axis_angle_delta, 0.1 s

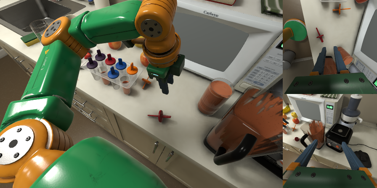R 251 -284 317, 80 27 -54, 29 -96 -4, 80. L 363 112 199, 28 -10 -95, 96 10 27, 24. Camera 112 38 521, 47 31 -82, 55 -84 0

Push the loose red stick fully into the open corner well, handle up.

right position: 0.0 0.0 0.0; rotation: 0.06 -0.77 0.64 0.2
left position: -1.5 -2.8 -2.6; rotation: 0.41 0.40 0.82 9.1
